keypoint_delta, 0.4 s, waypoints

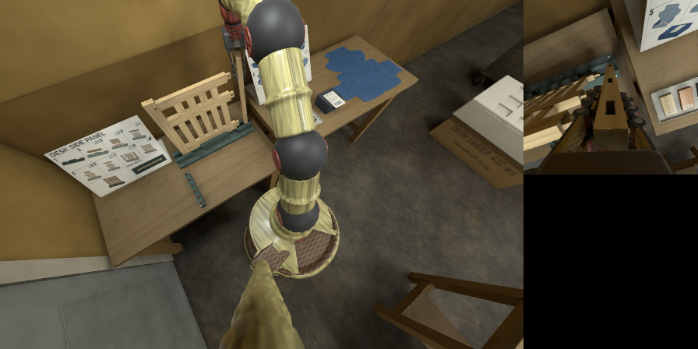R -102 566 751, 0 100 -1, 97 0 23, 24. Base. Camera 956, 0 92 39, 100 0 0

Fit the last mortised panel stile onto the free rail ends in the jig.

R500499500520500485479501515 B500500500
